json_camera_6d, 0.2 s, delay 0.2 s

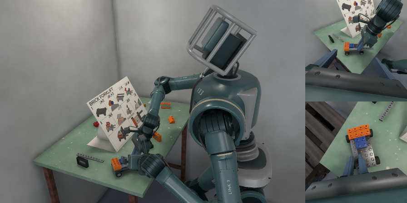R -89 273 1178, -39 89 23, -37 -38 84, 15. L -58 227 1002, -29 11 95, 96 6 28, 110. Base. Camera 802, -3 -90 -43
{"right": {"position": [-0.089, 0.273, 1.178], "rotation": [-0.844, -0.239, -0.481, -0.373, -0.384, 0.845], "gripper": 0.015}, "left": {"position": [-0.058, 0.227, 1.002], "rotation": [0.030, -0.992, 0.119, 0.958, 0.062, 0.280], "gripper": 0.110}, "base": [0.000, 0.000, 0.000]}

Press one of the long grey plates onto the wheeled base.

{"right": {"position": [-0.088, 0.277, 1.179], "rotation": [-0.844, -0.238, -0.481, -0.373, -0.384, 0.844], "gripper": 0.000}, "left": {"position": [-0.058, 0.227, 1.002], "rotation": [0.030, -0.992, 0.119, 0.958, 0.062, 0.280], "gripper": 0.110}, "base": [0.000, 0.000, 0.000]}
